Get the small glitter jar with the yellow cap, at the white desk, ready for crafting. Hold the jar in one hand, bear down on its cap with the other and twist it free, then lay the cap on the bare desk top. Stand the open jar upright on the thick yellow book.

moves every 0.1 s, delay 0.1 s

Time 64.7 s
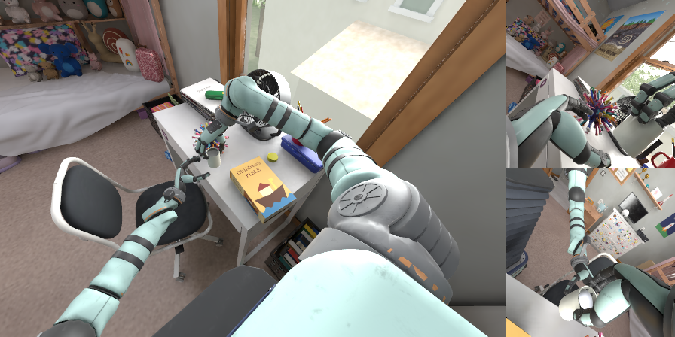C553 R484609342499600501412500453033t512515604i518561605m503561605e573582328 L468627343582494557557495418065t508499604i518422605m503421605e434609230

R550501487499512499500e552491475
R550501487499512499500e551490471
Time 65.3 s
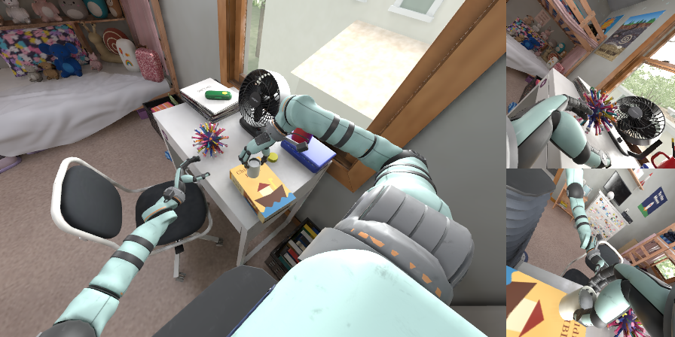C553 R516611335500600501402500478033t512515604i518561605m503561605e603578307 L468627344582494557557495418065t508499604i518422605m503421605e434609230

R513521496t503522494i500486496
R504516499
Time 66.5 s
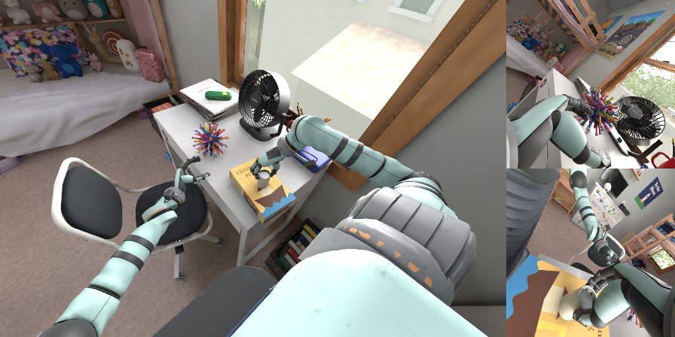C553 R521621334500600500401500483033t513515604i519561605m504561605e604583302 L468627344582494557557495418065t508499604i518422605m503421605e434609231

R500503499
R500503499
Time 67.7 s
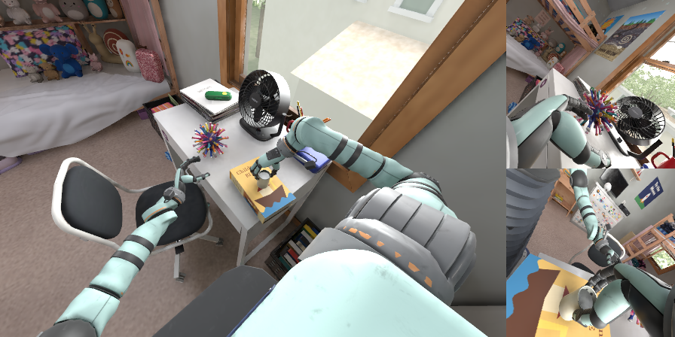C553 R521622334500600500401500483036t513513604i519561605m504560605e604583302 L468627344582494557557495418065t508499604i518422605m503421605e434609231

Rt500499500i500502500m500503500
R500496499t500498500i500502500m500503500
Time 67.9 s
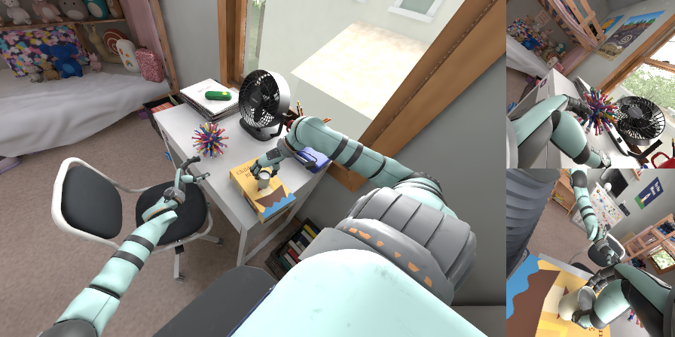C553 R521621334500600500401500483038t513512604i519562605m504562605e604583302 L468627344582494557557495418065t508499604i518422605m503421605e434609231

R499487499t500493500i500508500m500508500
R499476500t500489500i499513500m500513500
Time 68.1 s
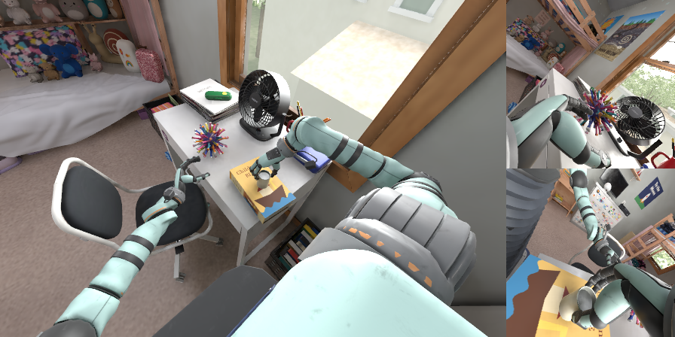C553 R521620334500600500401500483040t513511604i519564605m504564605e605582302 L468627344582494557557495418065t508499604i518422605m503421605e434609231

R496465503t500486500i499517500m500517500
R493457507t500484499i499515500m500518500
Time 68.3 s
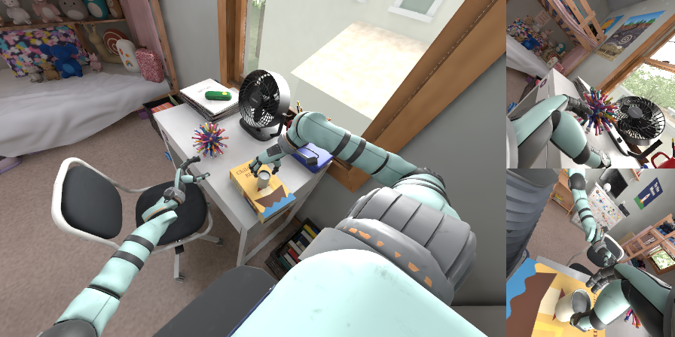C553 R521614335500600500401500483056t513504605i518573605m504572605e605576305 L468627344582494557557495418065t508499604i518422605m503421605e434609231

R491457509499500500500t500487498i500511499m500514500
R490461510t500493499i500507499m500509500e491477520
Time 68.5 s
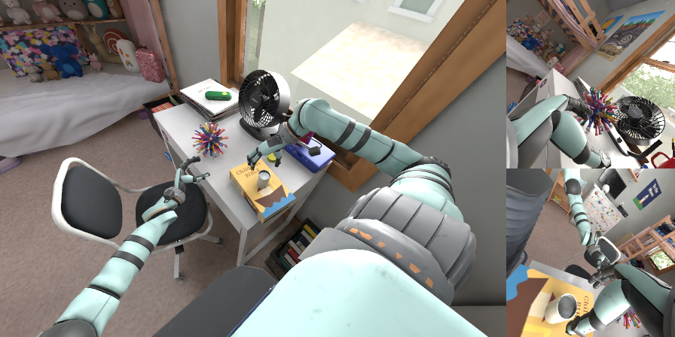C553 R519605337500600500401500483077t513494604i518583605m504584605e604570310 L468627344582494557557495418065t508499604i518422605m503421605e434609231

R492470508i500505499m500504500
R495479504t500499500
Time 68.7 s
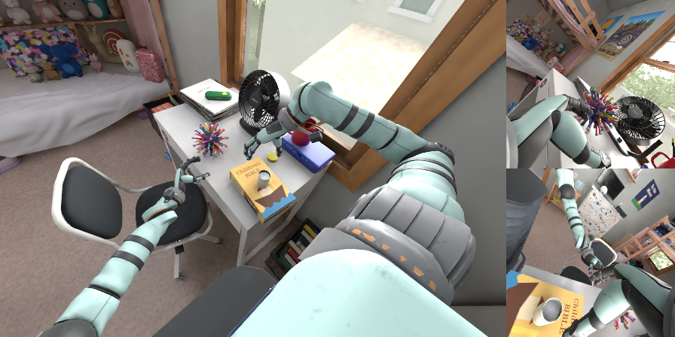C553 R517597339500600499401500483081t513490603i518587605m504589605e602566314 L468627344582494557557495418065t508499604i518422605m503421605e434609231

R498489501
hold
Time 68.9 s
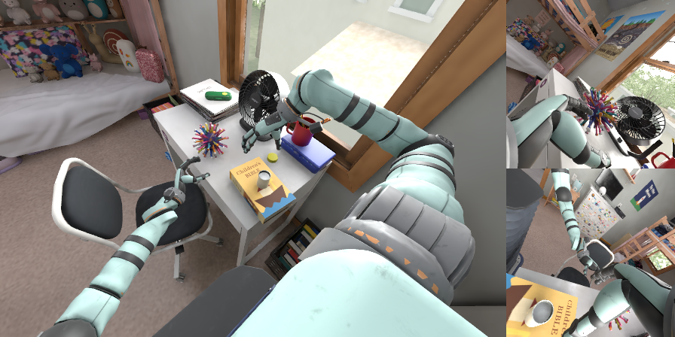C553 R516594340500600499401500483081t513490603i518589604m504590605e602564314 L468627344582494557557495418065t508499604i518422605m503421605e434609231

hold
hold
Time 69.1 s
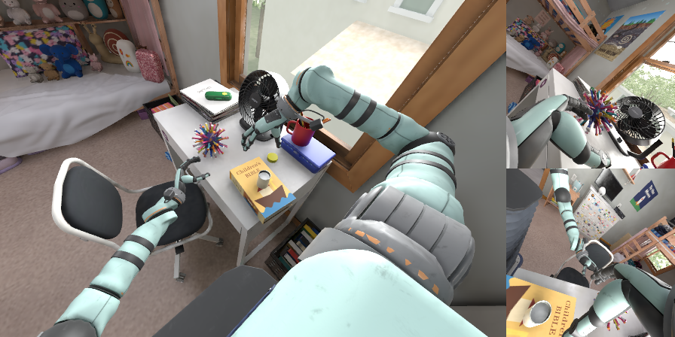C553 R516594340500600499401500483081t513489603i518589604m504590605e601564315 L468627344582494557557495418065t508499604i518422605m503421605e434609231

hold
hold
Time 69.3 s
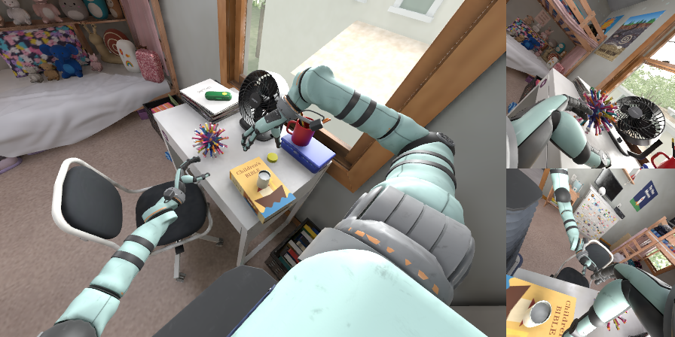C553 R516594340500600499401500483081t513489603i518589604m504590605e601564315 L468627344582494557557495418065t508499604i518422605m503421605e434609231

hold
hold
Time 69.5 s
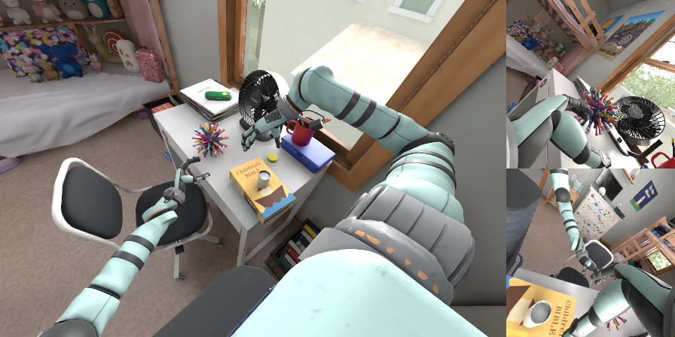C553 R516594340500600499401500483081t513489603i518589604m504590605e601564315 L468627344582494557557495418065t508499604i518422605m503421605e434609231

hold
hold
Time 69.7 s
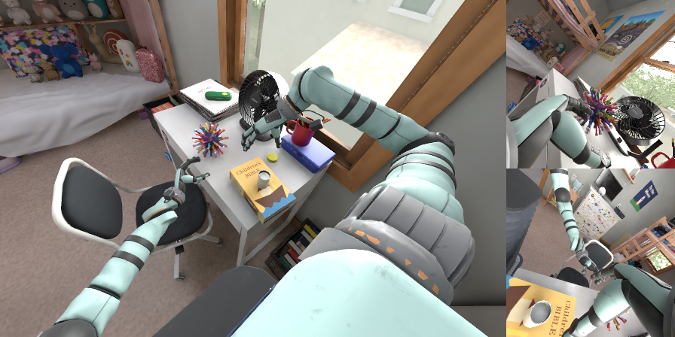C553 R516594340500600499401500483081t513489603i518589604m504590605e601564315 L468627344582494557557495418065t508499604i518422605m503421605e434609231

done
